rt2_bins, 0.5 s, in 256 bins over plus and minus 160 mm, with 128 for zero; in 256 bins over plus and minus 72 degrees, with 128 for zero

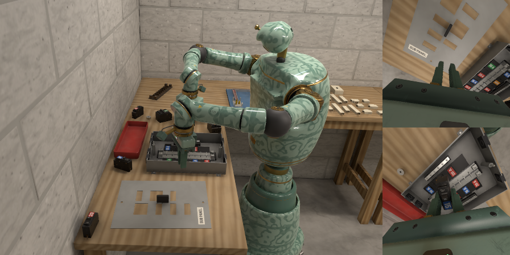R 472 -3 1012, -1 0 -100, -77 64 0, 23. L 562 307 1013, 0 1 -100, 15 -99 -1, 15. Base. Camera 759 1235 1661, -21 -86 -47, -98 21 4

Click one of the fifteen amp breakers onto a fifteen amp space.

0 117 196 89 128 128 170 255 128 128 128 128 128 128 221 128 128 128
